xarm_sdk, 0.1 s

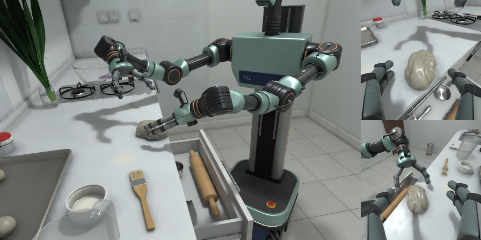R 684 -260 433, 25 82 -51, 97 -23 9, 108, tips 0 -63 145, 12 62 146, -12 62 147. L 684 -161 328, 10 -88 -47, -99 -8 -8, 112, tips 0 65 145, 12 -64 147, -12 -64 147. Camera 1264 346 707, -73 -53 -44, -57 82 -5
right.set_servo_cartesian([684.5, -260.3, 432.6, 170.0, -58.8, 85.0])
right.set_gripper_position(727)
right.move_thumb(0.0, -63.1, 145.0)
right.move_index(11.5, 62.1, 146.4)
right.move_middle(-11.5, 61.6, 146.5)
left.set_servo_cartesian([684.0, -160.7, 328.1, -170.3, -61.8, -94.2])
left.set_gripper_position(753)
left.move_thumb(0.0, 64.8, 145.5)
left.move_index(11.5, -63.9, 147.1)
left.move_middle(-11.5, -64.0, 147.1)

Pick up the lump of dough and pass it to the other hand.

right.set_gripper_position(731)
right.move_thumb(0.0, -64.1, 145.2)
right.move_index(11.5, 62.7, 146.5)
right.move_middle(-11.5, 61.5, 146.5)
left.set_servo_cartesian([684.2, -164.3, 324.8, -170.2, -61.8, -94.3])
left.set_gripper_position(755)
left.move_thumb(0.0, 64.9, 145.5)
left.move_index(11.5, -64.3, 147.0)
left.move_middle(-11.5, -64.3, 147.0)
